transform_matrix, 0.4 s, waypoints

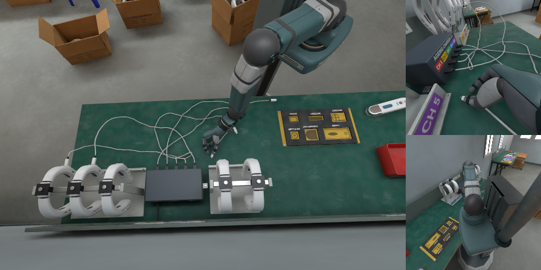R 33 -543 17, 52 -56 -65, -83 -51 -23, 4, tips 16 33 124, 16 60 125, 6 44 74. Base. Camera 208 -730 989, -25 22 -94, 72 70 -3
matrix: 0.206 -0.831 0.516 0.033 -0.658 -0.508 -0.556 -0.543 0.725 -0.225 -0.651 0.017; gripper: 0.004; thumb: 0.016 0.033 0.124; index: 0.016 0.060 0.125; middle: 0.006 0.044 0.074
base: 0.000 0.000 0.000

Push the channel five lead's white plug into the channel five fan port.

matrix: 0.218 -0.823 0.524 0.042 -0.655 -0.522 -0.547 -0.538 0.724 -0.224 -0.652 0.016; gripper: 0.003; thumb: 0.015 0.033 0.124; index: 0.016 0.061 0.125
